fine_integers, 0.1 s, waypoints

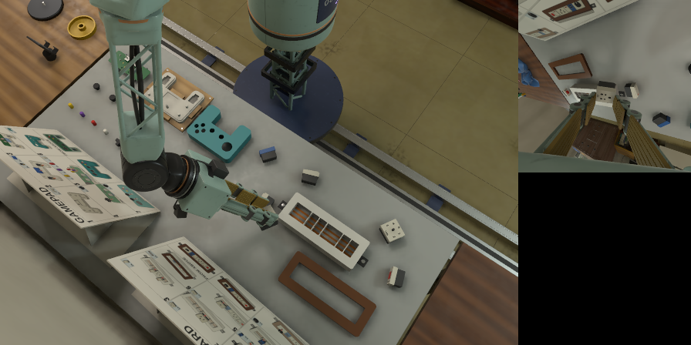R 372 -647 117, 54 36 -76, -82 42 -39, 44. Base. Camera 591 -897 1124, -26 29 -92, 79 61 -3
37183,-64726,11748,-13981,19883,-186,4360,0,0,0

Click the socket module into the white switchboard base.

40969,-63093,11748,-18978,16725,1095,3550,0,-3,1
